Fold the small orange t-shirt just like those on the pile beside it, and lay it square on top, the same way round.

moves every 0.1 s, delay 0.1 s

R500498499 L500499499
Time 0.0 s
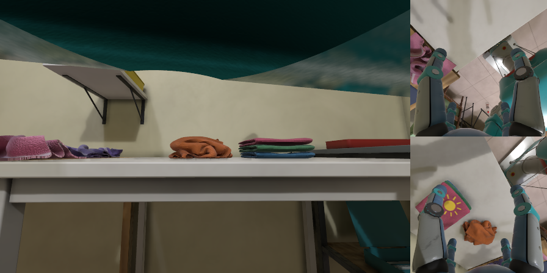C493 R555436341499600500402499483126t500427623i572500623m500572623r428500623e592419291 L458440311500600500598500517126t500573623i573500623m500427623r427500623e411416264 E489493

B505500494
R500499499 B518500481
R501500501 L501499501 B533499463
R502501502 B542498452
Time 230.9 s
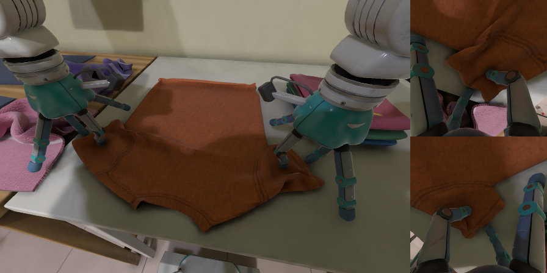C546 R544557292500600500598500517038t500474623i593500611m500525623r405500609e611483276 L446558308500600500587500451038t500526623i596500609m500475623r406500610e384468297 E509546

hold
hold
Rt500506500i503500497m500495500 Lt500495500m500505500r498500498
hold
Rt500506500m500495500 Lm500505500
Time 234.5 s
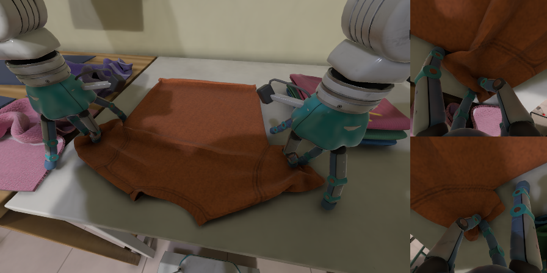C546 R544558292500600500598500517000t500496624i581500620m500510625r425500622e611484276 L446559308501600500587500451002t500507623i575500622m500492625r420500621e384468298 E509546

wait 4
Rt500516490i505500497m500475484r498500499 Lt500485492i502500499m500523485r494500496
Rt500523483m500467474 Lt500479485m500532474
Rt500524482m500465472r499500499 Lt500478484m500534472r495500497
Li500500501
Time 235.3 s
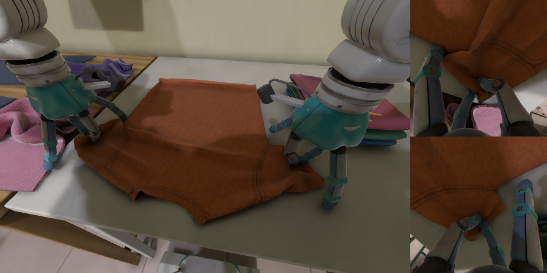C546 R544558292500600500598500517000t500497624i584500618m500510625r423500621e611484276 L446559308501600500587500451001t500506623i577500621m500492625r418500620e384468298 E509546

Rt500524482m500465471r501500500 Li499500501
Ri499500500r501500501
Ri499500500 Li499500500
hold
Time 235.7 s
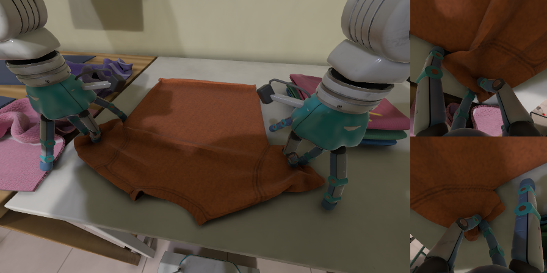C546 R544558292500600500598500517000t500497624i584500618m500510625r424500621e611484276 L446559308501600500587500451001t500506623i576500622m500492625r415500618e384468298 E509546

Ri496500502 Li499500500
Ri494500503
R501499499
R500494500i495500502 L500498500
R499489500500500501500i496500502 L500494500
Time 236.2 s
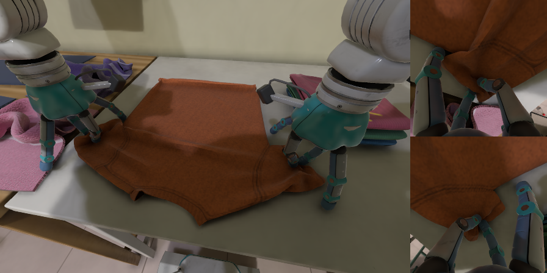C546 R544558292500600500598500517000t500497624i579500620m500510625r424500622e611483276 L446559308501600500587500451001t500506623i575500622m500492625r415500618e384468298 E509546

R498489500500500503500 L501490500
R499493500499500505500 L502488499r501500500
R500497500498499506500 L503488499
R500498499498499507500 L503488499500499501500
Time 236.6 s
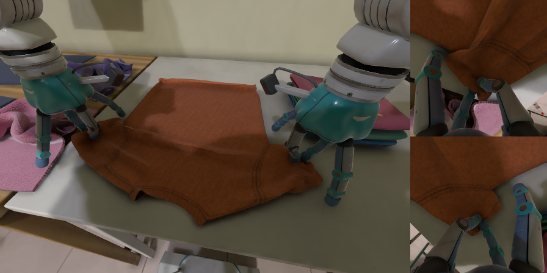C546 R543555292496600499598504517000t500497624i576500622m500510625r424500622e613482275 L446556308500600500587500451001t500506623i575500622m500492625r415500618e383466297 E509546

R500498499499500508500 L504488499500498502500r504500502
R500498499499500509500 L505488499500497502500r505500503
R500498500498500509500 L505489499501496502500r506500503
R500498500498500508500 L505491499501495502500
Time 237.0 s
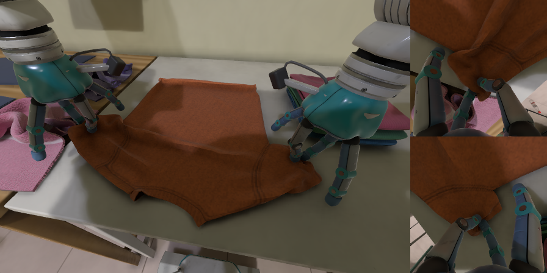C546 R543554292484599497597516518000t500497624i575500622m500510625r424500622e618483271 L448551308498600500588502453001t500506623i575500622m500492625r419500619e385464298 E509546

R500498500499500508500 L506491499500496502500
R500499499499500508500 L506491498500496502500r503500501
R501499500499500507500 L506493498501496502500
R501499500499500507500 L506495499501497502500
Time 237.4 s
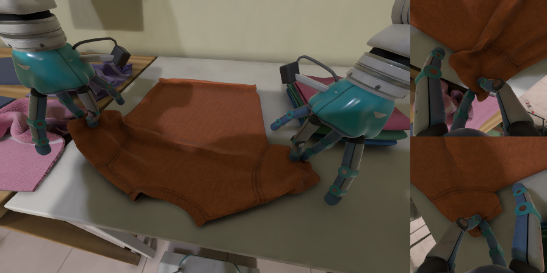C546 R543554292472596495594529518000t500497624i575500622m500510625r424500622e622484267 L450547307495600500591505459001t500506623i575500622m500492625r423500621e387463300 E509546

R501499500499500506500 L505495499500497501500
R500499499499500505500 L504496499500498501500
L502498499500499501500
hold
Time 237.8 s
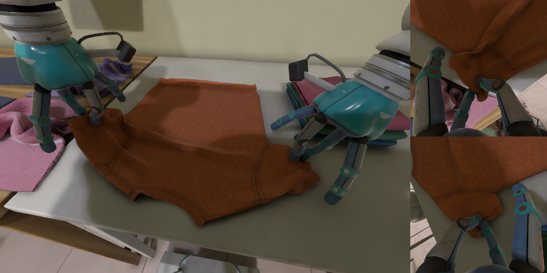C546 R543554292463593493591537517000t500497624i575500622m500509625r424500622e625485264 L452546307493600501593507463001t500506623i575500622m500492625r425500622e390463302 E509546

hold
hold
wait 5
L503496498501498501500
L506493498501497502500
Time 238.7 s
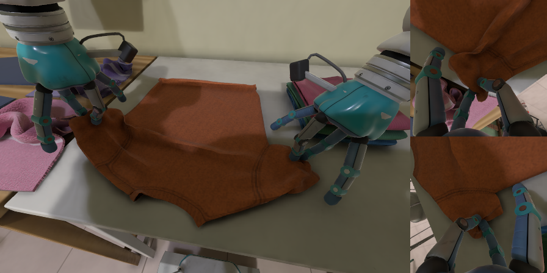C546 R543554292463593493591538517000t500497624i575500622m500509625r424500622e625485264 L453546307493600501593507463001t500506623i575500622m500492625r425500622e390463302 E509546

L508491498501497502500
L509491498501497503500
L510490498502496503500
L511490498502496503500
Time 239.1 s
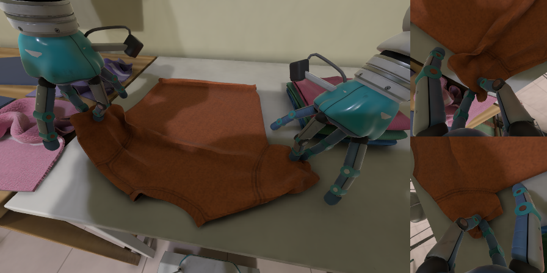C546 R543554292463593493591538517000t500497624i575500622m500509625r424500622e625485264 L456543306489599502594511468001t500506623i575500622m500491625r425500622e394462304 E509546

L512492497501496503500
L513493498501495504500
L514493497501495504500
L515494497502495504500e524495510
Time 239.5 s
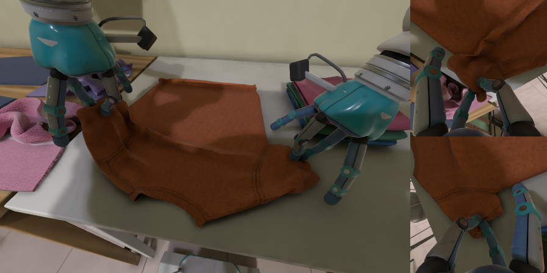C546 R543554292463593493591538517000t500497624i575500622m500509625r424500622e625485264 L461540305484599503595516474001t500506623i575500622m500491625r425500622e401461308 E509546

L516494497502495505500e526496510
L518495497502494505500
L518496497502494504500
L518496497502495504500
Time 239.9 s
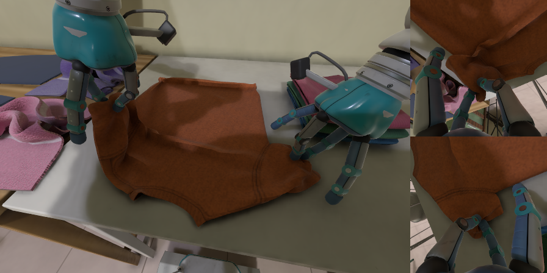C546 R543553292463593493591538517000t500497624i575500622m500509625r424500622e625485264 L468537304477597504596524483001t500505623i575500622m500491625r425500622e413459311 E509546

L518498496501494505500
L519500497501494505500
L520502498501494504500
L519504497501494503500
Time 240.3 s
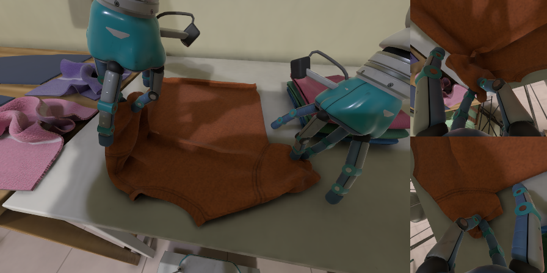C546 R543553292463593493591538517000t500497624i575500622m500509625r424500622e625485264 L475537303470595503595531492001t500505623i575500622m500491625r425500622e425461314 E509546

L518506497501494503500
L517507498501494504500
L515508498501495503500
L514508498501496503500
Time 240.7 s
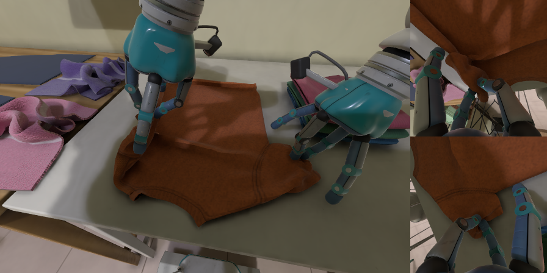C546 R543553292463593493591538517000t500497624i575500622m500509625r424500622e625485264 L484540302464593501593536501001t500505622i575500622m500491625r425500622e436464314 E509546

L512509498500496502500
L511510498500496502500
L510510499500497502500
L509510499500497502500
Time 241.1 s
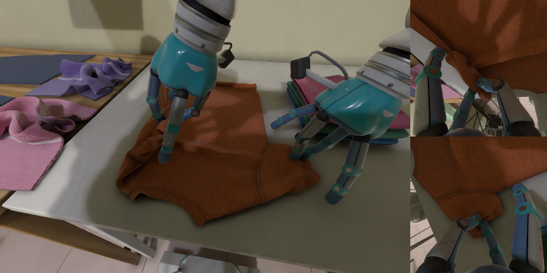C546 R543553292463593493591538517000t500497624i575500622m500509625r424500622e625485264 L489544301460592499592540507001t500505622i575500622m500491625r425500622e444468313 E509546

L508510498500497501500
L506508498500498501500
L503504499
L501501499500499500500
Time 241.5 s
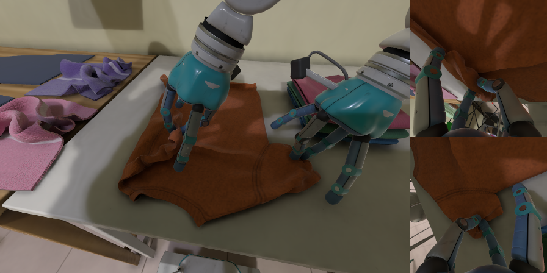C546 R543553292463593493591538517000t500497624i575500622m500509625r424500622e625485264 L493549301458591497590542510001t500505622i575500622m500491625r425500622e448472312 E509546

hold
hold
L501499498500500501500
L502500496500500502500
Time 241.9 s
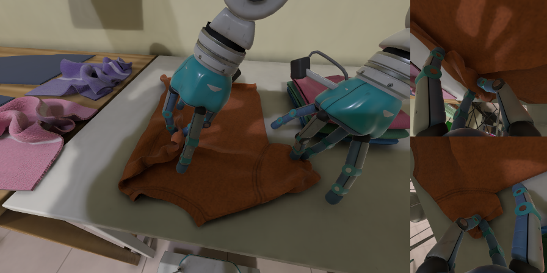C546 R543553292463593493591538517000t500497624i575500622m500509625r424500622e625485264 L493549301458591497590542511001t500505622i575500622m500491625r425500622e449473312 E509546

L504500495500499502500
L504501494500499502500
L504501494500499503500
L504501494500499503500
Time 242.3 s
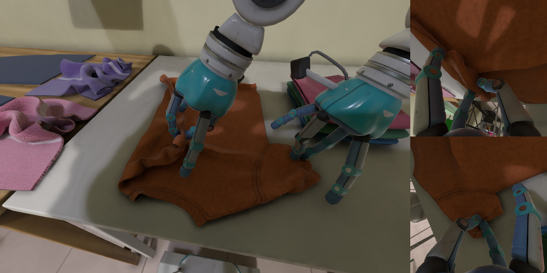C546 R543553292463593493591538517000t500497624i575500622m500509625r424500622e625485264 L494550299456590496589545512001t500505622i575500622m500491625r425500622e452474311 E509546

L505501493500499503500
L504501494499499502500
L504501495499499502500
L503500496500499502500
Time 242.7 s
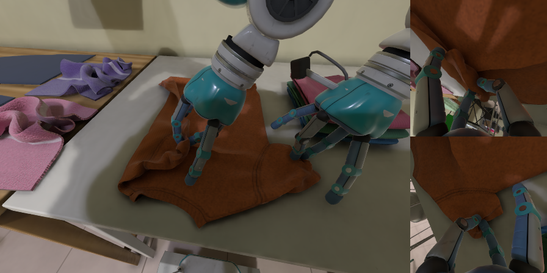C546 R543553292463593493591538517000t500497624i575500622m500509625r424500622e625485264 L496551296452587495587549513001t500505622i575500622m500491625r425500622e456475310 E509546

L502500497
L500499498
hold
hold
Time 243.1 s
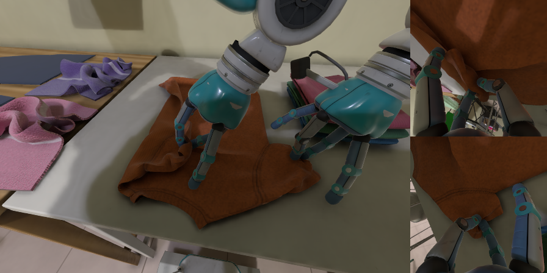C546 R543553292463593493591538517000t500497624i575500622m500509625r424500622e625485264 L497552295450587494585550513001t500505622i575500622m500491625r425500622e458476309 E509546

hold
L501498499t500481486i502500499m500532474r499500499
L502498499t500493494i509500496m500518486r491500496
L502498499t500511499i515500491m500496496r486500492
L502497498t500519501i515500491m500484499r484500490
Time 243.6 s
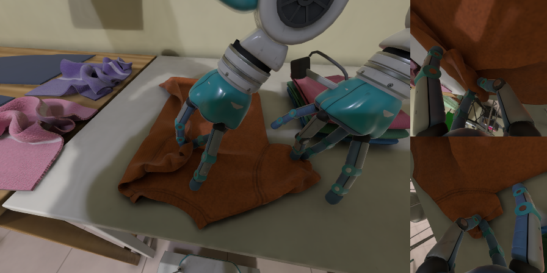C546 R543553292463593493591538517000t500497624i575500622m500509625r424500622e625485264 L497551295450587494586550513001t500506622i580500620m500491624r420500620e458476309 E509546

L503497498t500520502i513500491m500481500r487500491
L503498498t500513501i508500494r490500493
L502498499t500504500i505500496m500493500
L502498499m500498500
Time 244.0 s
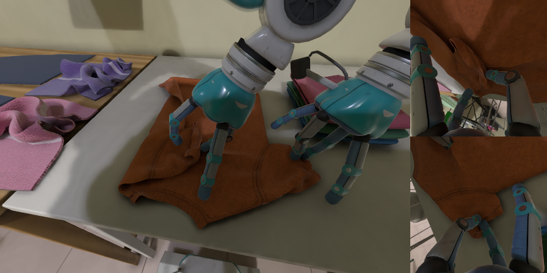C546 R543553292463593493591538517000t500497624i575500622m500509625r424500622e625485264 L498551295450587494585550513038t500526623i595500610m500475623r405500609e459476309 E509546

Li502500498
Lt500499500
hold
hold
L505491498i502500498
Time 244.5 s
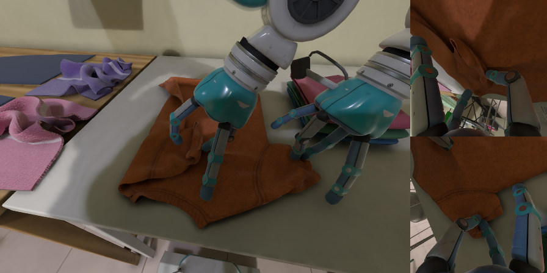C546 R543553292463593493591538517000t500497624i575500622m500509625r424500622e625485264 L499551295450587494586550513037t500525623i595500610m500474623r405500609e459476309 E509546

L510483497
L510480497
L507479498500501499500
L501477501500503495500
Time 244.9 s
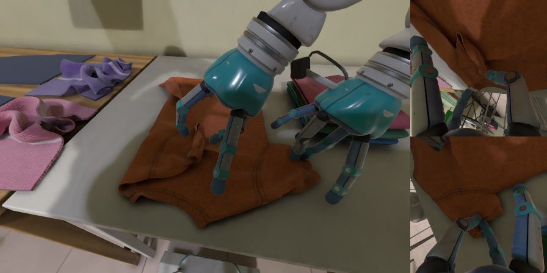C546 R543553292463593493591538517000t500497624i575500622m500509625r424500622e625485264 L502544294450587494586550513037t500525623i594500610m500474623r405500609e461473308 E509546

L495475504500504492500
L490475506500505491500
L487475509500505490500
L484476513500505490500
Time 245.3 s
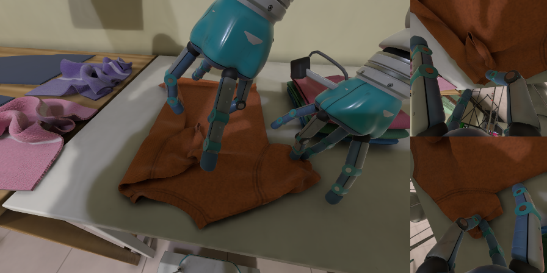C546 R543553292463593493591538517000t500497624i575500622m500509625r424500622e625485264 L500534296461592497592539507037t500525623i594500610m500474623r405500609e454466311 E509546

L481479515500506490500
L481483515500506490500
L481487516500506490500
L480490518499506491500
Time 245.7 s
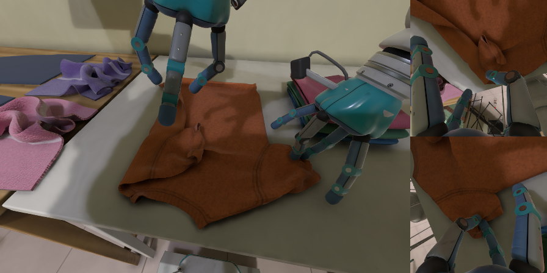C546 R543553292463593493591538517000t500497624i575500622m500509625r424500622e625485264 L493526303476597500597524499037t500525623i594500610m500474623r405500609e438459314 E509546

L478491519499505491500
L478492521500505491500
L478494521500505492500
L479494521499505493500
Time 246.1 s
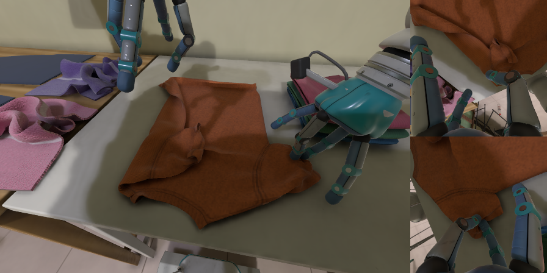C546 R543553292463593493591538517000t500497624i575500622m500509625r424500622e625485264 L484523313489599501599511491037t500525623i594500610m500474623r405500609e420458313 E509546

L480496520499505494500
L482497518500504495500
L485498515500503495500
L491498509
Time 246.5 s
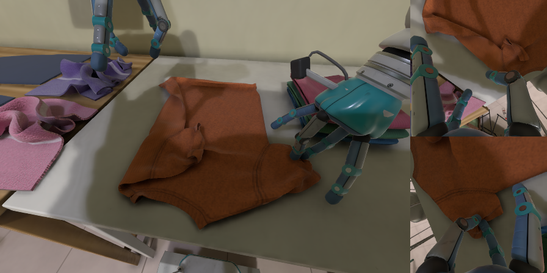C546 R543553292463593493591538517000t500497624i575500622m500509625r424500622e625485264 L476522322498600500599502484037t500525623i594500610m500474623r405500609e407459310 E509546

hold
hold
hold
hold
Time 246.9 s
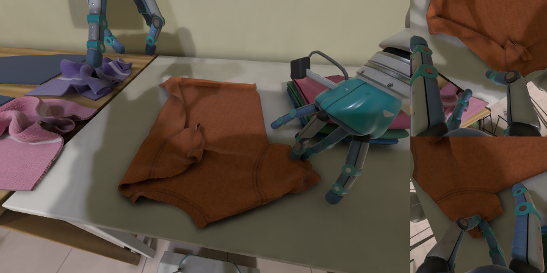C546 R543553292463593493591538517000t500497624i575500622m500509625r424500622e625485264 L475522323500600500599500483037t500525623i594500610m500474623r405500609e404459309 E509546

hold
L500499502500497500500t500504500m500496500
L501500504500494500500
L501502506500492500500
L500502508500491500500
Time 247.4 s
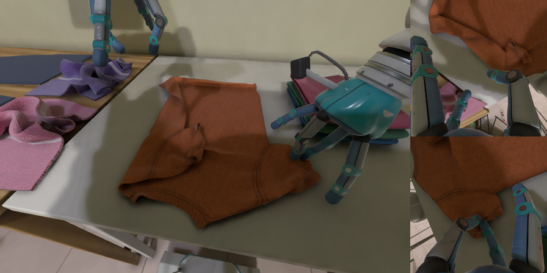C546 R543553292463593493591538517000t500497624i575500622m500509625r424500622e625485264 L475522325500600500599500489043t500528623i594500610m500472623r405500609e404459309 E509546

L500503510500490500500
L501505512500488500500
L501506513501488500500e505502502
L500507515501488500500e505503502
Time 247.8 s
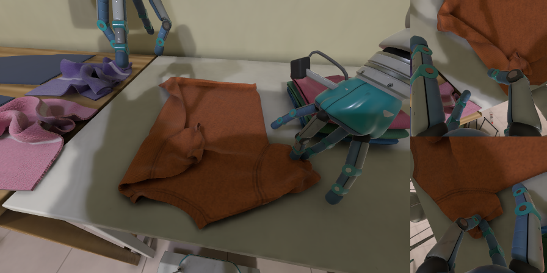C546 R543553292463593493591538517000t500497624i575500622m500509625r424500622e625485264 L475525330500600499600500506045t500529623i594500610m500471623r405500609e406461309 E509546

L500508517501487500500e508504503
L500511517500486500500
L501511518500486500500
L500512519500486500500
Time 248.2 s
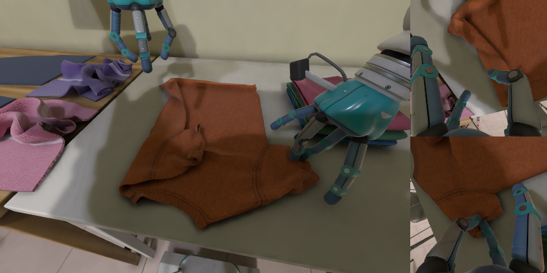C546 R543554292463593493591538517000t500497624i575500622m500509625r424500622e625485264 L476530338500600500597500526045t500529623i594500610m500471623r405500609e409463311 E509546

L500511520501487500500
L500512519501488500500
L499513519500488500500
L498513520500488500500
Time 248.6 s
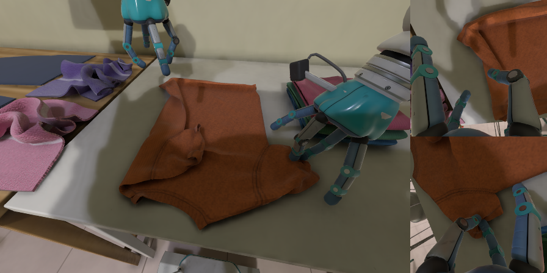C546 R543554292463593493591538517000t500497624i575500622m500509625r424500622e625485264 L476536347500600500590500544045t500529623i594500610m500471623r405500609e413467312 E509546

L498514519501489500500
L498514518501491500500
L497512517501492500500
L498511514500493500500
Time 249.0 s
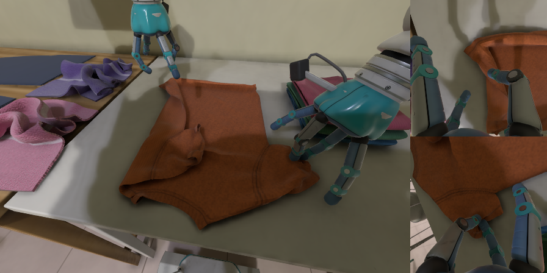C546 R543554292463593493591538517000t500497624i575500622m500509625r424500622e625485264 L475543355500600500582500558045t500529623i594500610m500471623r405500609e418472313 E509546

L499506508500496500500
hold
hold
hold
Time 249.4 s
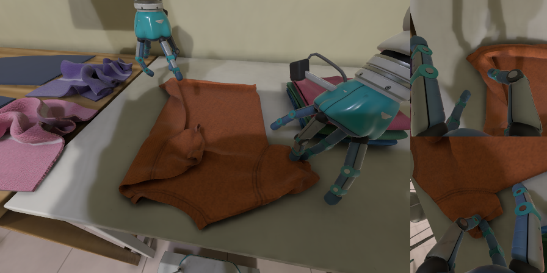C546 R543554292463593493591538517000t500497624i575500622m500509625r424500622e625485264 L475545359500600499578500562045t500529623i594500610m500471623r405500609e421474313 E509546

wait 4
L500498499
hold
hold
R500498498 L500498498 B501500499
R499498495 L499498495 B504500499
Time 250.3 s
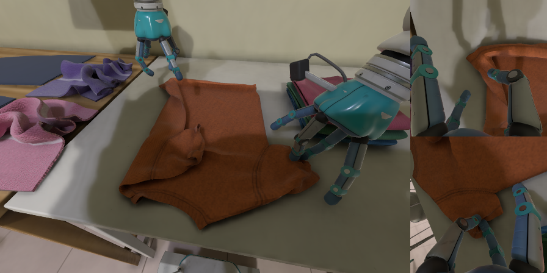C546 R543554292463593493591538517000t500497624i575500622m500509625r424500622e625485264 L475545359500600500579500562045t500529623i594500610m500471623r405500609e421474313 E509546

R498499492 L498499492 B507500500
R498500490 L498500490 B509500500
R498499488 L498499488 B511500500
R498498486 L498498487 B512500500
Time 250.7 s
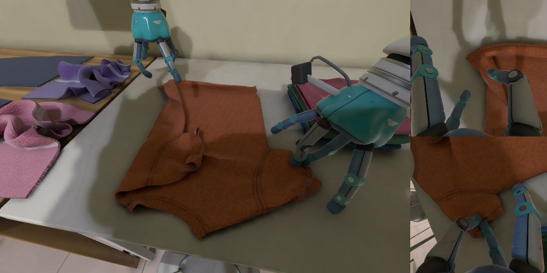C546 R542554288463593493591538517000t500497624i575500622m500509625r424500622e626486263 L474545355500600500579500562045t500529623i594500610m500471623r405500609e418474312 E509546

R499499487 L498499488 B512500500
R499499490 L498499489 B510500500
R499499493 L499498493 B507500500
R499498495 L499498496
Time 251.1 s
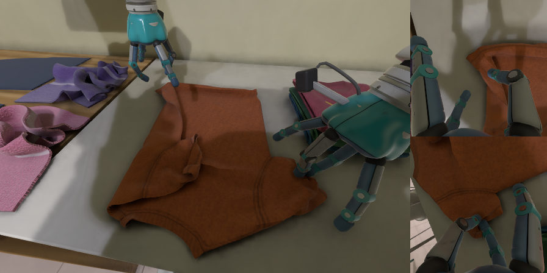C546 R542554284463593493591538517000t500497624i575500622m500509625r424500622e627486261 L473545350500600500579500562045t500529623i594500610m500471623r405500609e415473311 E509546

hold
hold
hold
L499501501t500498500i502500498m500502500
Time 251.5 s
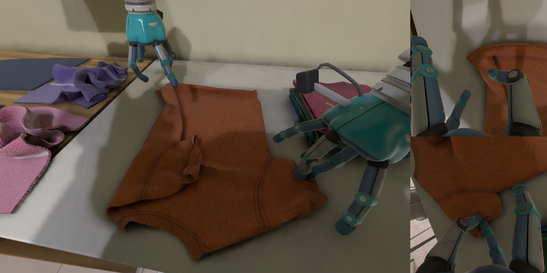C546 R541554283463593493591538517000t500497624i575500622m500509625r424500622e627486262 L473545350500600500578500562045t500529623i594500610m500471623r405500609e414473312 E509546

L498503502t500496500m500504500
L498505503t500496500
L498507504t500496500m500504500
R500499499 L497508504t500496500m500504500
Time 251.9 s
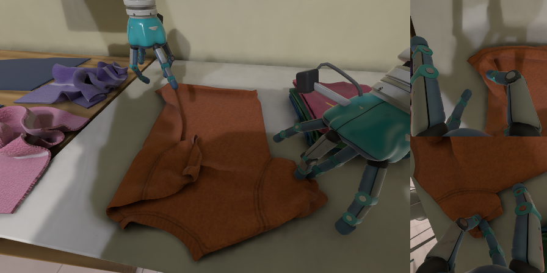C546 R541554283463593493591538517000t500497624i575500622m500509625r424500622e627486262 L473547351500600500579500562038t500525623i594500610m500474623r405500609e415474312 E509546

L497508503t500499500m500500501
L498508503t500494498i501500499m500509497r500500499
L499509502t500499500i502500498m500502500r499500499
L500509501t500495498i501500499m500508497r499500499
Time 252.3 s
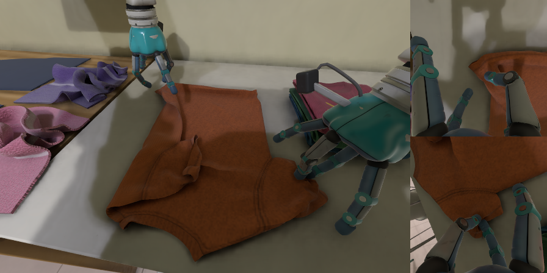C546 R541554283463593493591538517000t500497624i575500622m500509625r424500622e627486262 L472552353500600500579500562029t500521622i594500611m500479622r406500610e416476312 E509546

L500509500t500502501i503500498m500498501
L500508500i503500497r497500497
L500508500m500497502
L500507500
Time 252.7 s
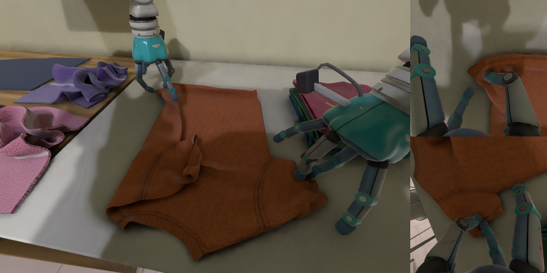C546 R541554283463593493591538517000t500497624i575500622m500509625r424500622e627486262 L472556354500600500578500562029t500521623i595500609m500479622r406500610e417479312 E509546

L499506499r497500497
hold
hold
L500498500
